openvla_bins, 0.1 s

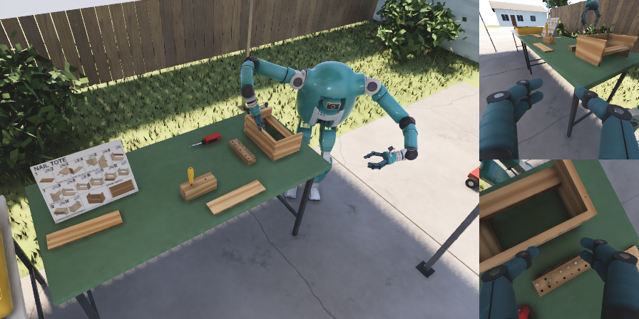R 125 -207 1917, 35 70 62, 15 62 -77, 65, tips 0 -41 146, 12 40 146, -12 41 147. L 740 8 1854, -98 17 11, -3 -66 75, 49, tips 0 34 146, 12 -33 146, -12 -33 146. Base. Camera 1359, 5 -73 -68

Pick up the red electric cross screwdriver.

110 127 133 126 117 131 132 128 128 128 128 128 128 128 128 128 128 128 128 128 128 128 101 128 128 128 128 128 128 128 128 128 128 128 128
